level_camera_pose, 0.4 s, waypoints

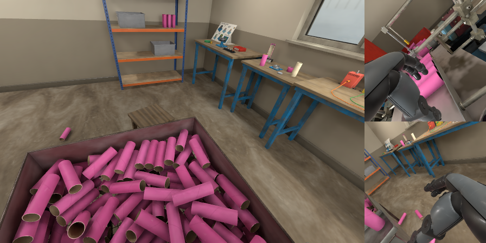R 641 457 -184, -68 45 58, 68 8 73, 96, tips 17 -13 122, 29 106 123, 6 107 125, -18 107 121. L -457 477 -620, -13 98 -13, 93 17 33, 74, tips 17 -2 123, 28 -92 125, 6 -92 125, -17 -92 121. Base. Camera 829, 3 62 79, 100 -5 0
R660614204432545558568508573096t500500500i500500500m500500500r500500500 L386619095487598487593517533074t500500500i500500500m500500500r500500500 B500500500

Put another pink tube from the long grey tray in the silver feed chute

L400614117488598513596508527074t500501501
